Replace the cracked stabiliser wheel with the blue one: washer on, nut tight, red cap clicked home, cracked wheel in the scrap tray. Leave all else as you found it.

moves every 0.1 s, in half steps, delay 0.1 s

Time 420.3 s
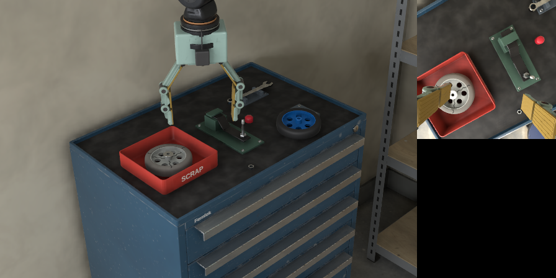C532 R491717625498600501600502509146e583587564

R598500545500484496500
R598498545501486497500
R595500544501486497500
R601500545500484496500
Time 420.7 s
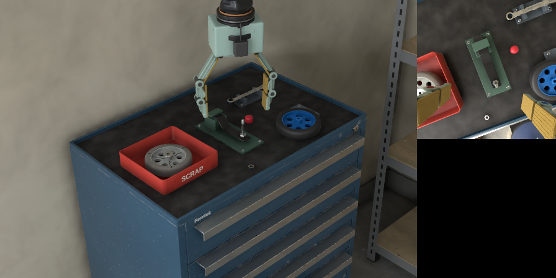C532 R511717635498600500598502521146e595579569

R596500546500484496500
R598500545501486497500
R598502545501486497500
R594506542501484497500
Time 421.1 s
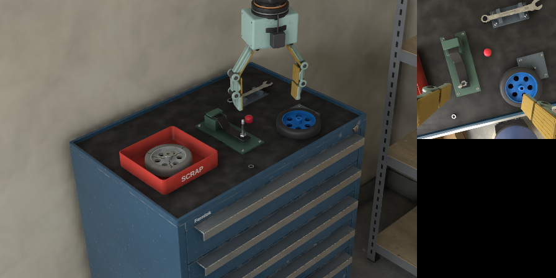C532 R533717645498600500595502532146e607573573

R582526538500486496500
R567542531500490496500
R538546517
R516536507502498496500
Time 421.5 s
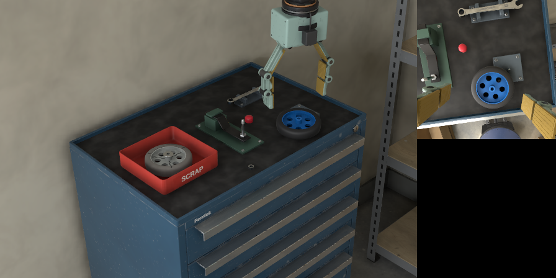C532 R550722652499600499591502542146e615572579

R502520499
hold
R500500500
hold
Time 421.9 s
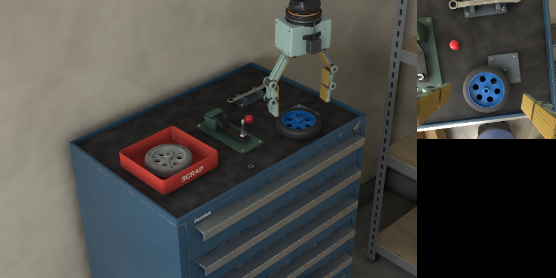C532 R552727653500600500590500543146e614573580

R500502500500500500494
R499510498504500500500
R498520497509500499500
R497528495512500497500
